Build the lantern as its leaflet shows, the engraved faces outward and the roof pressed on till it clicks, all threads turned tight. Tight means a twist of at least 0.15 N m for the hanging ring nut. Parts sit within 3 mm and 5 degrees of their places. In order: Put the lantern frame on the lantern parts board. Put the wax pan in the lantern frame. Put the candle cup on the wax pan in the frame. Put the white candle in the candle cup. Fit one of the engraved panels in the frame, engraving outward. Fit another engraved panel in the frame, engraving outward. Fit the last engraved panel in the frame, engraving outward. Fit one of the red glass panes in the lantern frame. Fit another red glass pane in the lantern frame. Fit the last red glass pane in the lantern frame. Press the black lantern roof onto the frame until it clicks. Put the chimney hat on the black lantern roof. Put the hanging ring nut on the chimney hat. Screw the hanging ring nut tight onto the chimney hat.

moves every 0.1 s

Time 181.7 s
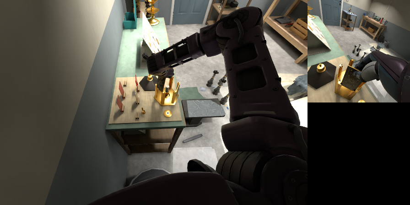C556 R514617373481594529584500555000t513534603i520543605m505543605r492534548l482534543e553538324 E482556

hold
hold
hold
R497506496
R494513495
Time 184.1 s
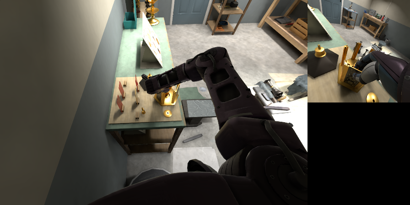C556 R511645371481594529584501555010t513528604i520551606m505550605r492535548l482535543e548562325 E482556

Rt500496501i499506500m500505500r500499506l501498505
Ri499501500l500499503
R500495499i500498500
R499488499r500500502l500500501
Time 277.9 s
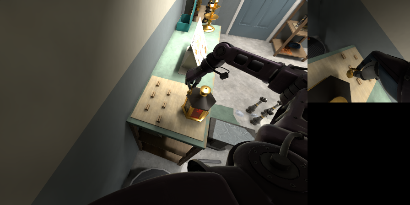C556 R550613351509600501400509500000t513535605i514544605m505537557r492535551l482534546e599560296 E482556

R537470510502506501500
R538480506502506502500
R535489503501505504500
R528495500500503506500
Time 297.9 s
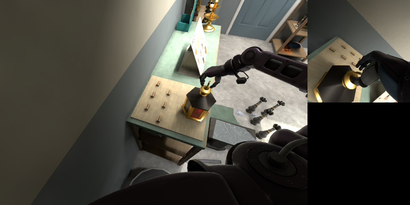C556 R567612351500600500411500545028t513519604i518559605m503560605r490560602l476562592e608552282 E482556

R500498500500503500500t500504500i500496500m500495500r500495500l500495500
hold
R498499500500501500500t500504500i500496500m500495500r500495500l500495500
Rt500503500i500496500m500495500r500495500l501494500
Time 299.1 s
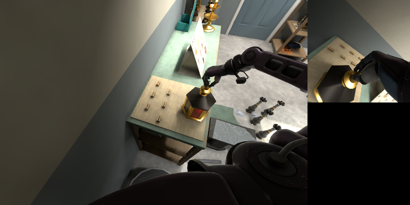C556 R567612351500600500412500548004t513527604i518544606m503543605r490543603l477544592e609552281 E482556

Rt501517495i499493497m500497498r500499499l500499500
Rt501515496r500496498l500497500
Rt502516495i499493497
Rt503517494i499490496m501498499r501496498
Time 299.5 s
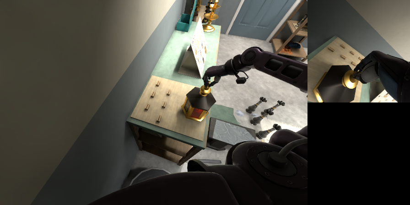C556 R567612351500600500412500548000t512531604i517544605m503540604r489543602l476541592e609552281 E482556

Rt504520492i499489495r501495498
R498499500500503500500t504522490i500487493m500497498
R498499500500505500500t505524488i500486492m500497498
R498499500501507500500t505525487i502485492m500497498r501495498
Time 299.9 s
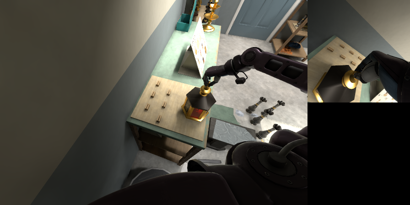C556 R567612351500600500414500551000t511532603i516543604m504539603r489541602l476541592e609552281 E482556

R498498500500507500500t506525488m500496499l501499500
R498498499500507500500i498486493
R498498500500507500500
R498498500500507500500t507525488m501497498
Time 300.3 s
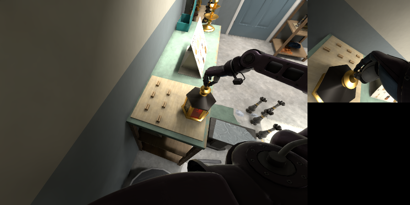C556 R567612352499600500419499559000t511532603i518542604m503538603r489541602l477540592e609551280 E482556

R498498500500507500500i498486494r502494497
R498498500500507499500
R498498499500507499500
R498498500500507500500r501495497
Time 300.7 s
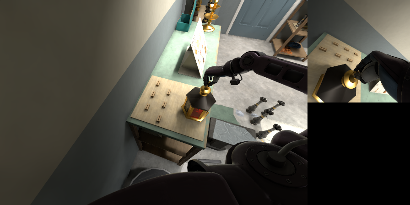C556 R567612352500600500425500566000t511532603i517542605m504538603r490542602l477540592e610551279 E482556

R498498500500507500500
R498498500500507500500t507526487
R497498500500507500500
R497498500500507499500
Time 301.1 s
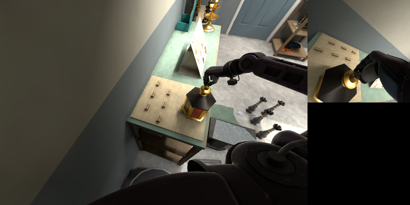C556 R566612352499600500431499573000t511532603i517542605m504538603r490542602l477540592e610550278 E482556

R497498500500507499500t508526487
R497498500500507500500
R498498500500507500500
R497498500500507500500
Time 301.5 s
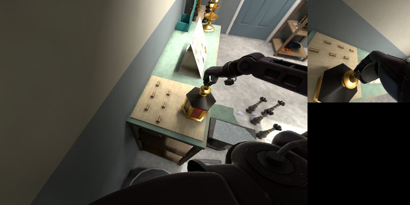C556 R566612352499600500438499579000t511532603i517542605m504538603r490543603l477540592e610550277 E482556

R497498501500507499500i500487493
R497498501500505500500
R497498500500504500500t509526487i500488494
R497498500500503500500
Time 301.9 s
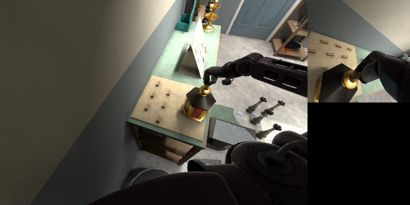C556 R566612353499600500444499583000t511532604i516541604m504538603r490543603l477540592e610550277 E482556

R497498500500503499500
R497498500
R497498500500502500500
R497498500500502500500
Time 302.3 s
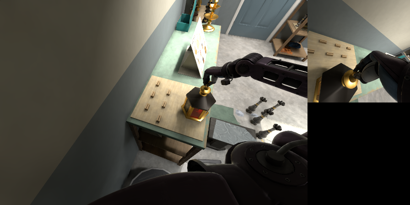C556 R566612353499600501446499584000t511532604i518541604m504538603r490544603l477540592e610550277 E482556

R497498500499502500500
Rt510526487i498489495
R497498500500502499500
hold
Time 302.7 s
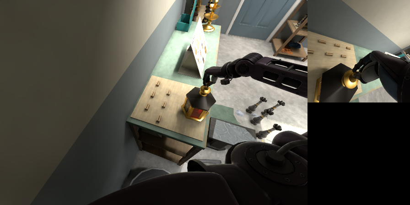C556 R566612353500600500448500585000t511532604i522540604m504538603r490544603l477540592e610550277 E482556

R497499500500502500500t510527486r501492496
hold
Rt511527486
Ri494490494
hold
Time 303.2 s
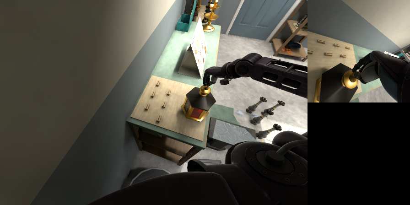C556 R566612353499600500449499586000t511532604i521540604m504538603r490544603l477540592e610550277 E482556

Rt512527486i495489494
R497498500500502499500
R497498501500504500500i497489494
R497498501500506500500i500490495
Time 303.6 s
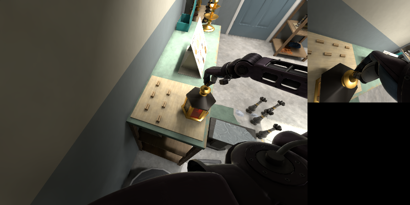C556 R566612353499600500452499588000t512532604i516541604m504537603r490544603l477540592e610550277 E482556

R497498500500507500500
R497498500500507500500
R497498501499507500500i501491496
R497498501499508500500
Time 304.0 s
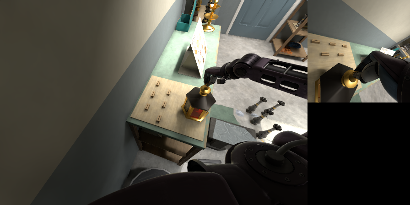C556 R566612353499600500460500592000t512532604i516541604m504537603r490545603l477540592e610550277 E482556

R496498501500508500500r501491495
R496498501500507499500
R496498501500507500500
R496498501500505500500r501491495
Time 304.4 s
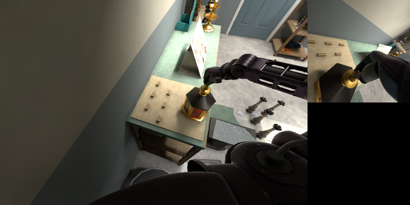C556 R566612353499600500468500595000t512531604i517541604m504537603r490546603l477540592e610550278 E482556

R496498501500503500500
hold
Ri500492496
Rr500491495
R496498501500500500500t509521491i499494498m500498499r500493497
R497498500500497500500t503507498i499498499m500499500r500498499
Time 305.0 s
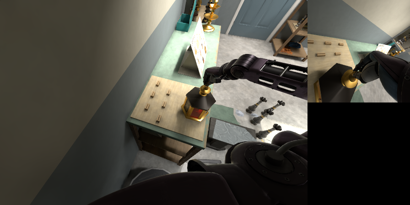C556 R566612353500600500469500595000t512531604i518541604m504537603r489547602l477540592e610550278 E482556

R497498499500493500500t500499500i500501500m500501500r501501500l500501500
R497499499499491499500t500497500i500503500m500504500r500503500l500504500
R498499499499491500500t501496500i500505500m500506501r500505500l500505500
R499499499500492500500t502487500i499516500m500519502r501511500l499521500
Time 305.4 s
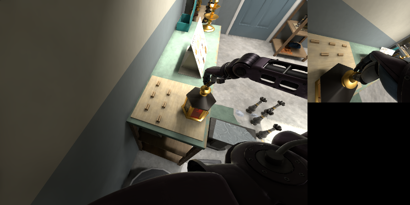C556 R566612353500600500459500591003t511527604i518544604m503541603r489550602l477543592e610550277 E482556

R499498499500494500500t502493500i500509501m500511502r500504500l499513500
R499493499t501490500i500513501m500514501r500509500l500513500
R498487498t500498500i500506500r500505500l501507499
R497479494t500488500i500516500m500516500r500512500l500516500
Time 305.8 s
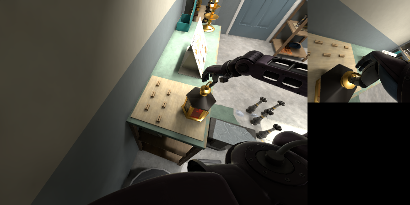C556 R566609353500600500454500589029t513517604i517559605m503558605r490560602l477560592e611549277 E482556

R495475488t500486500i500517500m500517500r500516500l500515499
R492478474m500514500r500513500l501510499
R489483462r500508499l501504499e509489472
R487487455l500503499e508487468
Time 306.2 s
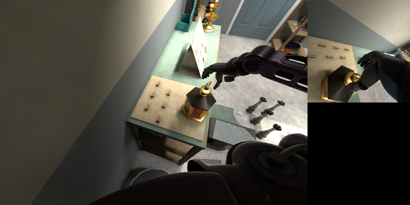C556 R564600344500600500454500589059t513504604i517575605m503575605r490575602l477576592e613545269 E482556

R487488456500500500500r500501500
R489491462
R490492469
R492495478
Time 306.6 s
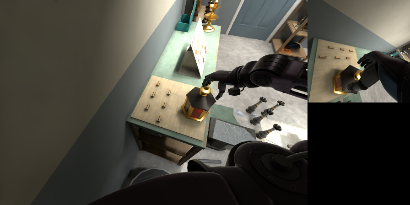C556 R560596328500600500454500589060t513503604i517576605m503575605r490576602l477576592e615540259 E482556

R495496485
R497498493
hold
R498500500
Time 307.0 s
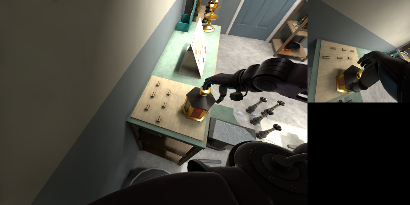C556 R559595324500600500454500589060t513503604i517576605m503575605r490576602l477575592e615538256 E482556

hold
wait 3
R498500501
hold
hold
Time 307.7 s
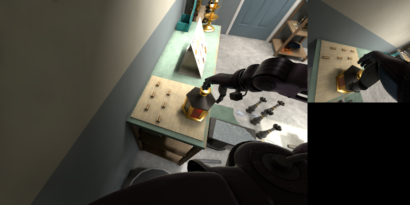C556 R559595324500600500454500589060t513503604i517576605m503575605r490576602l477575592e615539256 E482556

hold
hold
hold
hold
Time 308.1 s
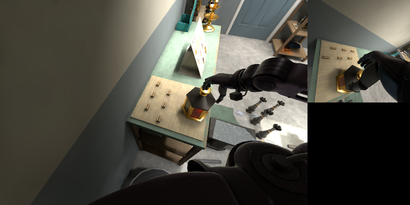C556 R559595324500600500454500589060t513503604i517576605m503575605r490576602l477575592e615539256 E482556

hold
hold
hold
hold
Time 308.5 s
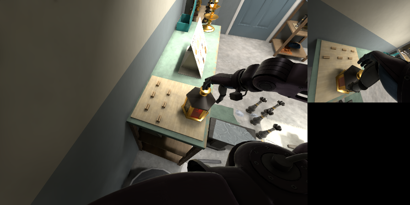C556 R559595324500600500454500589060t513503604i517576605m503575605r490576602l477575592e615539256 E482556

done
